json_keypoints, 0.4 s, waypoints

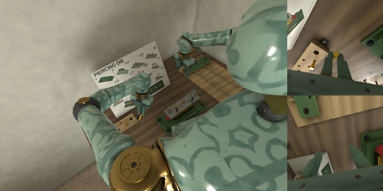R 564 -160 114, 0 0 -100, -97 -26 0, 68. L 426 161 63, -19 21 -96, -74 -67 0, 12. Base. Camera -12 215 779, 60 -12 -79, -33 -94 -12
{"right": {"points": [564.4, -159.8, 234.5, 606.8, -148.2, 114.4, 521.9, -171.1, 114.5]}, "left": {"points": [448.8, 135.7, 177.9, 414.1, 150.2, 62.8, 437.9, 171.9, 62.9]}, "base": [0.0, 0.0, 0.000]}

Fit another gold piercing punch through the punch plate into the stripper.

{"right": {"points": [564.0, -159.4, 234.7, 606.5, -148.0, 114.7, 521.6, -170.8, 114.7]}, "left": {"points": [409.0, 254.4, 227.7, 421.3, 226.0, 111.4, 436.0, 239.6, 111.3]}}
